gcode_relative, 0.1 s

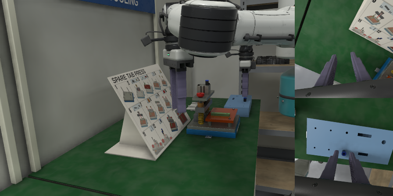R 360 -351 87, 0 0 -100, 22 -98 0, 30. L 360 300 178, 0 0 -100, 75 -67 0, 39. Base. Camera -11 934 370, 59 -78 -22, -80 -60 -6

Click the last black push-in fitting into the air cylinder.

T1 G91 G1 X0.0 Y0.0 Z-5.8
